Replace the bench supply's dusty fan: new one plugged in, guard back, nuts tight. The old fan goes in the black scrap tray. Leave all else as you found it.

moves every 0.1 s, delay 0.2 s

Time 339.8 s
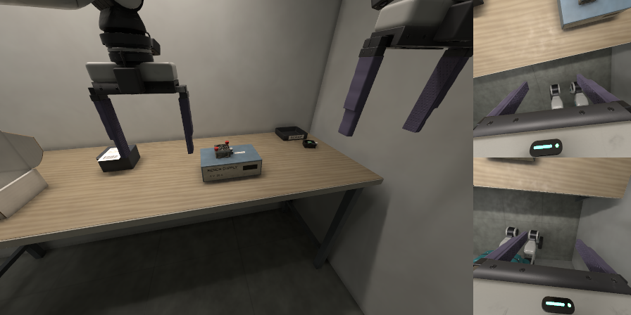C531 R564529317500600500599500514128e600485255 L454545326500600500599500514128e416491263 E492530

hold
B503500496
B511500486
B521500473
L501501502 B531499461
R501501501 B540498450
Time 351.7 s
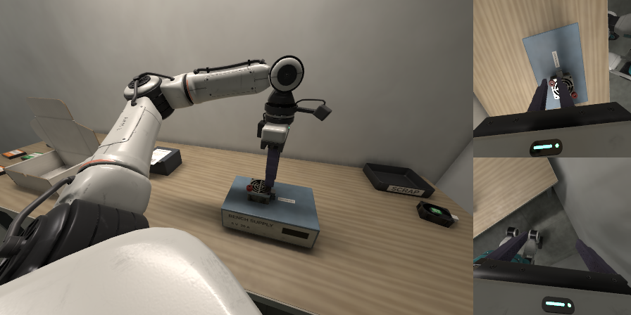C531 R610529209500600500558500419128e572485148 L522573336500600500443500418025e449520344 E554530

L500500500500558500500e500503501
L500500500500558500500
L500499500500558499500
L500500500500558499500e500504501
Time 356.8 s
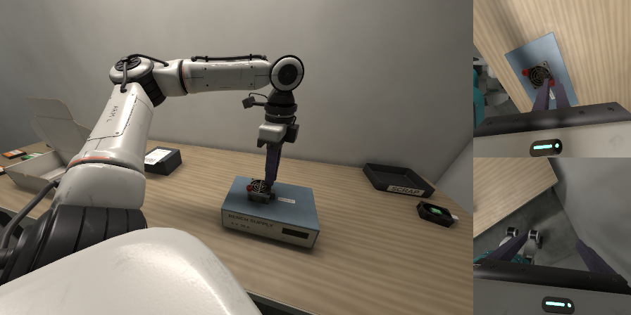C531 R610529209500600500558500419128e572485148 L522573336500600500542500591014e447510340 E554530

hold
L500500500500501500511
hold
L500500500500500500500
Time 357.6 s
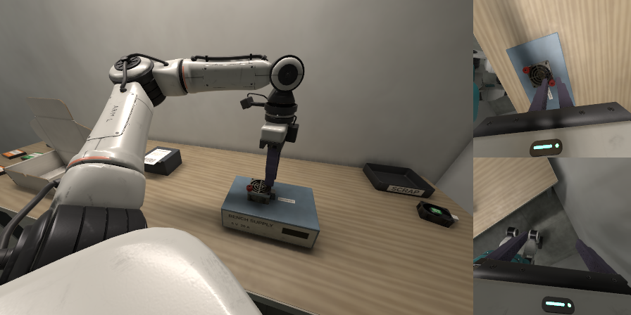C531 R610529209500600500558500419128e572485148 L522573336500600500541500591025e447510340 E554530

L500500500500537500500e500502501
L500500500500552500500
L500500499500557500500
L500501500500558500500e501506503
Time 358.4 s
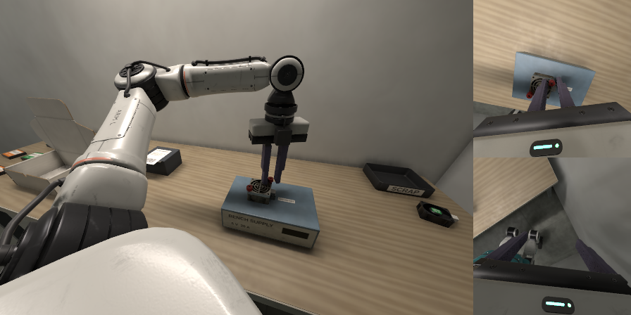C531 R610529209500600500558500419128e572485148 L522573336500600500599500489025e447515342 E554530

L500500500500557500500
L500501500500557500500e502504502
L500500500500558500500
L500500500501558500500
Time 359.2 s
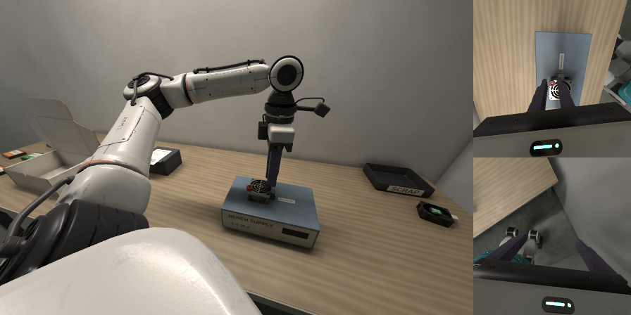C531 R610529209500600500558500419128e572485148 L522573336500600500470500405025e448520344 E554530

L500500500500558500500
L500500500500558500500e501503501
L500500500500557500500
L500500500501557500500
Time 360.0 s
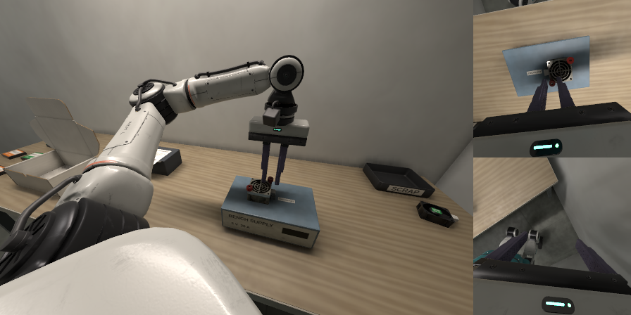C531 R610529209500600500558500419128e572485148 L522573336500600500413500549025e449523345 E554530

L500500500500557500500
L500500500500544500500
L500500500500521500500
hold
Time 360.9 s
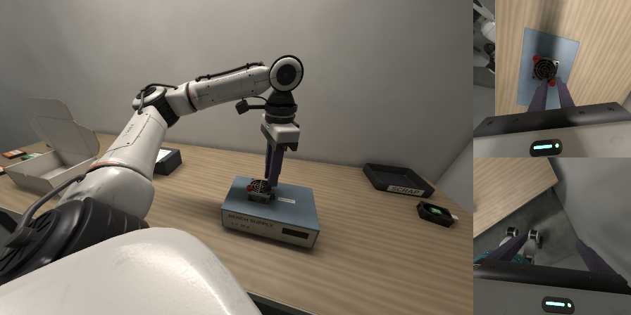C531 R610529209500600500558500419128e572485148 L522573336500600500490500599025e450525346 E554530

hold
hold
hold
hold
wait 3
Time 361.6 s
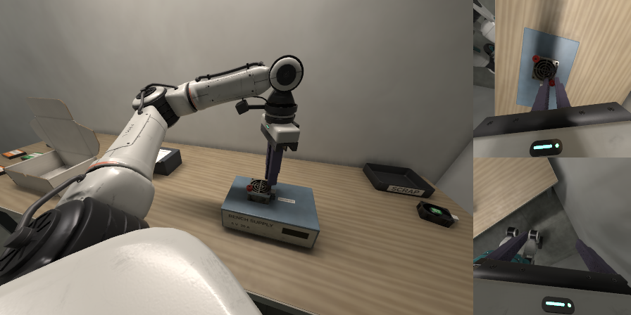C531 R610529209500600500558500419128e572485148 L522573336500600500489500599015e450525346 E554530

L500500500499488500500
L500500500499466500500e498496499
L500500500500451500500
L500500500500447500500
L500500500500447500500e499495498
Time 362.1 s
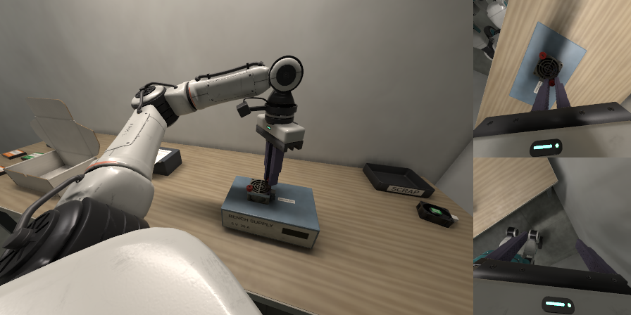C531 R610529209500600500558500419128e572485148 L522573336500600500447500585015e450524346 E554530

L500500500500447500500
L500500500500447500500
L500500500500447500500
L500500500500447500500e498494498
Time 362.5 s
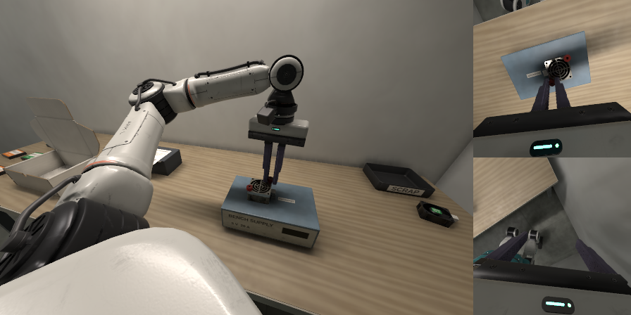C531 R610529209500600500558500419128e572485148 L522573336500600500402500520015e449522345 E554530

L500500500500446500500
L500500500500446500500
L500500500500447500500e499495498
L500500500500447500500
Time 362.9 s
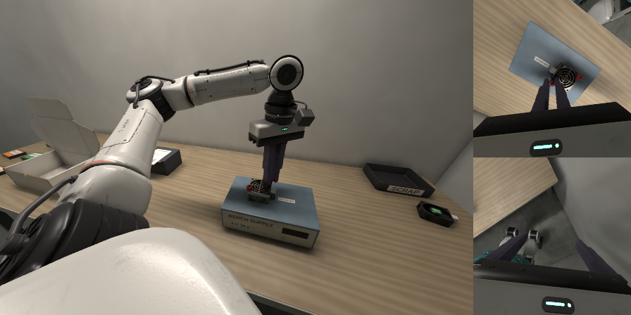C531 R610529209500600500558500419128e572485148 L522573336500600500419500441015e449521345 E554530

L500500500500447500500
L500500500500447500500e499495498
L500500500500446500500
L500500500500446500500
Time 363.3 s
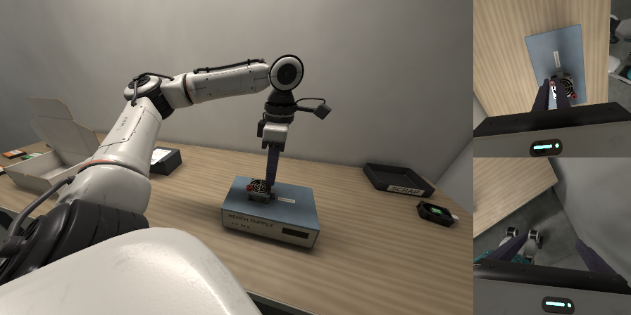C531 R610529209500600500558500419128e572485148 L522573336500600500487500401015e448518344 E554530

L500500500500447500500e499494498
L500500500500447500500
L500500500500447500500
L500500500500447500500e499494497
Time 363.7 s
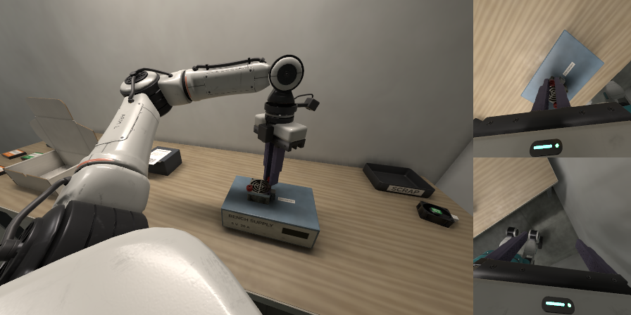C531 R610529209500600500558500419128e572485148 L522573336500600500564500423015e448517343 E554530

L500500500500447500500
L500500500500446500500
L500500500500446500500e499493497
L500500500500447500500
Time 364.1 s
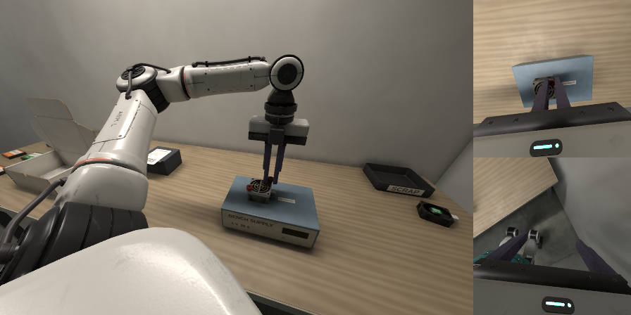C531 R610529209500600500558500419128e572485148 L522573336500600500600500495015e447514342 E554530

L500500500500447500500
L500500500500447500500e499493497
L500500500500447500500
L500500500500459500500
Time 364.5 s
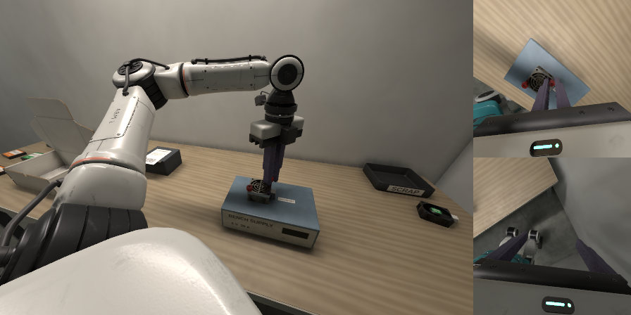C531 R610529209500600500558500419128e572485148 L522573336500600500572500569015e447511341 E554530

L500500500500480500500
hold
hold
L500500500500501500510
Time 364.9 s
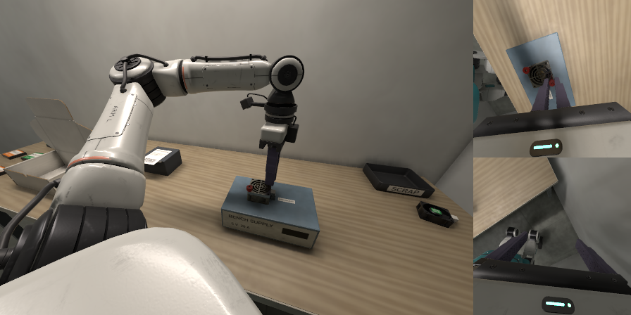C531 R610529209500600500558500419128e572485148 L522573336500600500541500591015e447511340 E554530

hold
L500500500500500500500
hold
L500500500500504500500
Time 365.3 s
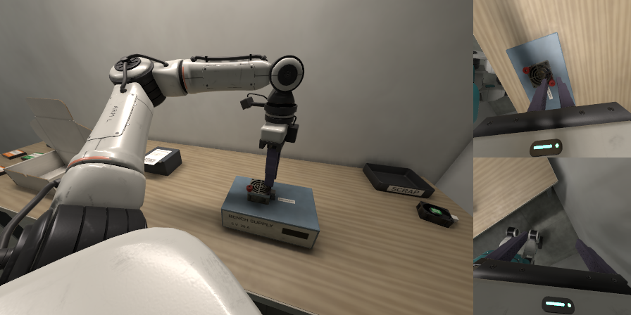C531 R610529209500600500558500419128e572485148 L522573336500600500542500591025e447511340 E554530

L500500500500525500500e500501500
L500500500500546500500
L500500500500555500500
L500500500500557500500e501506503
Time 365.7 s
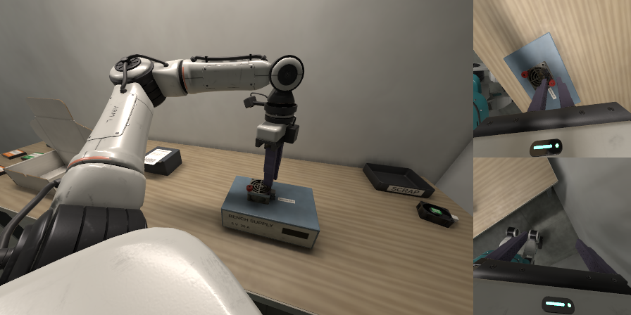C531 R610529209500600500558500419128e572485148 L522573336500600500572500570025e447511341 E554530

L500500500500558500500
L500500500500558500500
L500500500500557500500e501505502
L500500500500557500500
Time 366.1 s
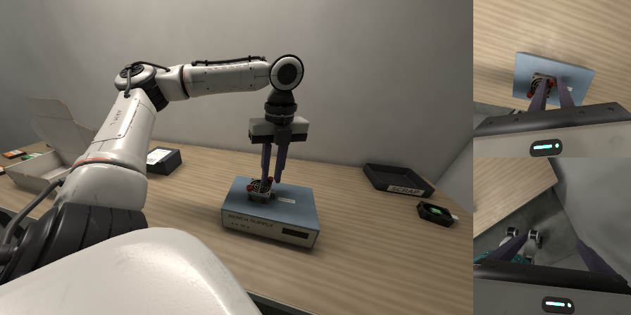C531 R610529209500600500558500419128e572485148 L522573336500600500599500489025e447515342 E554530

L500500500500558500500
L500500500500558500500e502504502
L500500500501557500500
L500500500501557500500
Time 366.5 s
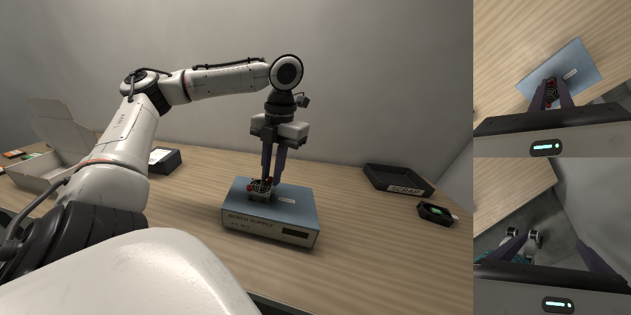C531 R610529209500600500558500419128e572485148 L522573336500600499554499416025e448517343 E554530

L500501500500558501500e502504502
L500500500500558500500
L500500500500557500500e500503501
L500500500500557500500
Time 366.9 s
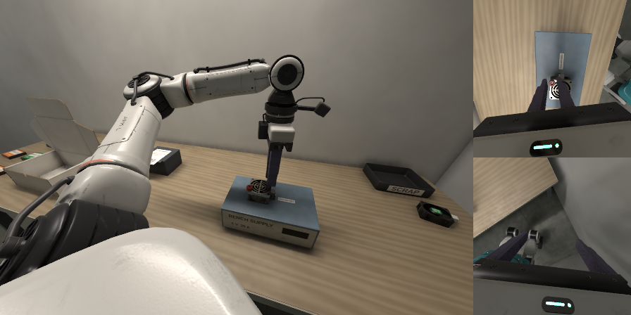C531 R610529209500600500558500419128e572485148 L522573336500600500469500405025e448519344 E554530

L500500500500558500500
L500500500500558500500e500505502
L500500500500557500500
L500500500501557500500e500503501
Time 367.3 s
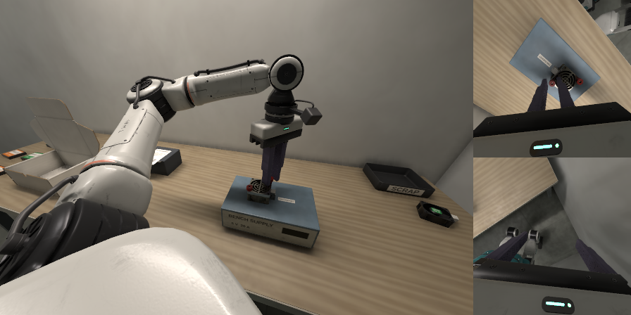C531 R610529209500600500558500419128e572485148 L522573336500600500407500464025e449521345 E554530

L500500500500557500500
L500500500500557500500e500503501
L500500500500558500500
L500500500500558500500
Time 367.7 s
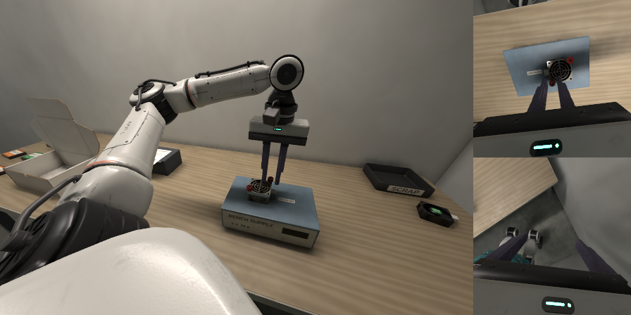C531 R610529209500600500558500419128e572485148 L522573336500600500413500549025e449523345 E554530

L500500500500557500500e500503501
L500500500500553500500
L500500500500533500500
L500501500500511500500
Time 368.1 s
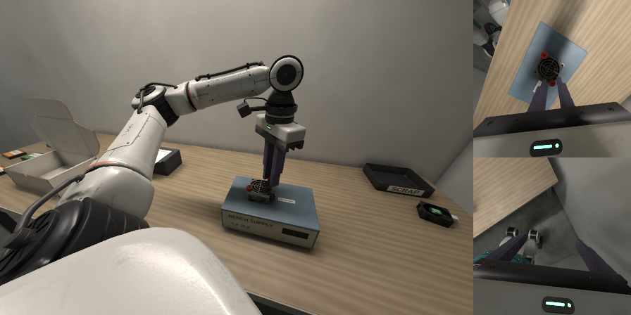C531 R610529209500600500558500419128e572485148 L522573336500600500480500598025e450525346 E554530

L500500500
hold
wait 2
L500500500500500500475
hold
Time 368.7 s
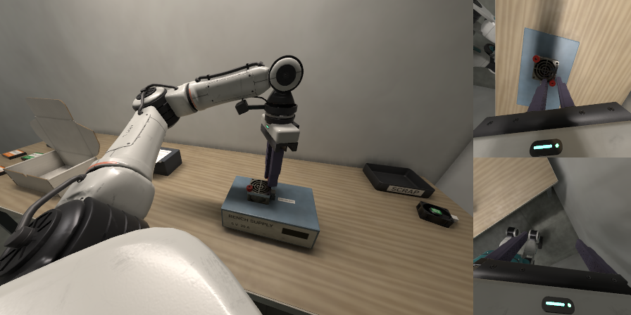C531 R610529209500600500558500419128e572485148 L522573336500600500490500599025e450525346 E554530

hold
hold
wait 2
L500500500499488500500
L500500500499466500500e499497499
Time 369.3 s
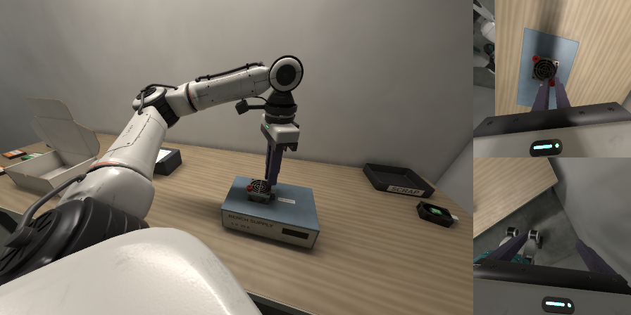C531 R610529209500600500558500419128e572485148 L522573336500600500490500599015e450525346 E554530

L500500500500451500500
L500500500500447500500
L500500500500447500500e498494498
L500500500500447500500
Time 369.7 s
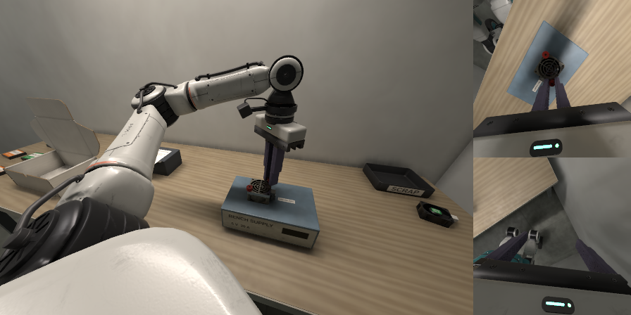C531 R610529209500600500558500419128e572485148 L522573336500600500439500579015e450524346 E554530

L500500500500447500500
L500500500500447500500
L500500500500447500500e498495498
L500500500500446500500
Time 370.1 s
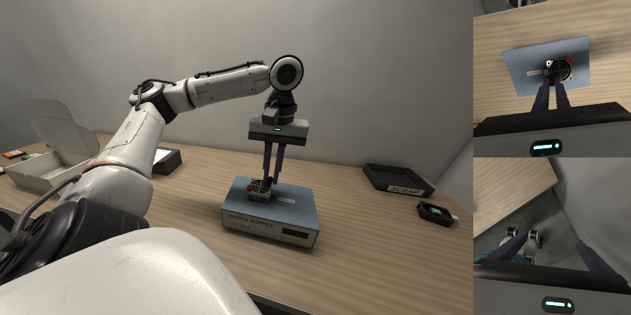C531 R610529209500600500558500419128e572485148 L522573336500600500401500510015e449522345 E554530

L500500500500446500500
L500500500500447500500e499494498
L500500500500447500500
L500500500500447500500
